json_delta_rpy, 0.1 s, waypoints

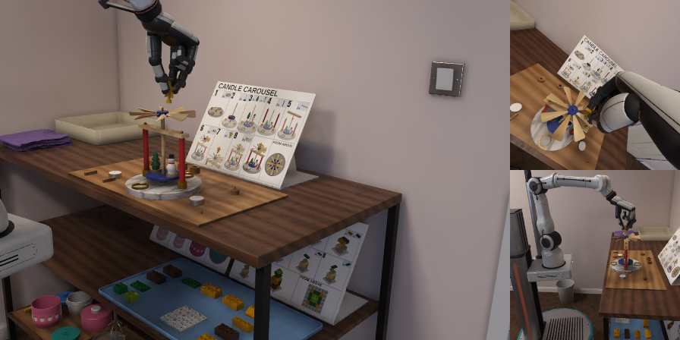R 545 -139 298, 2 0 -100, 99 -10 2, 2, tips 21 55 176, 34 79 177, 10 77 178, -14 60 80, -31 59 73. Base. Camera -521 -1034 456, 83 49 -27, 51 -86 3

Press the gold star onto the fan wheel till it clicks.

{"arm": {"position": {"x": 17.3, "y": 38.4, "z": -8.2}, "rotation": {"roll": 0.5, "pitch": -0.3, "yaw": 0.7}, "grip": 0.00, "thumb": {"thumb_x": 2.9, "thumb_y": 31.1, "thumb_z": -13.0}, "index": {"index_x": -3.0, "index_y": -13.7, "index_z": -5.3}, "middle": {"middle_x": -1.8, "middle_y": -16.0, "middle_z": -8.8}, "ring": {"ring_x": -0.1, "ring_y": 0.3, "ring_z": -0.4}, "little": {"little_x": 0.7, "little_y": -0.5, "little_z": 0.3}}, "base": {"forward": -0.3, "left": -0.7, "turn_left": 0.0}}
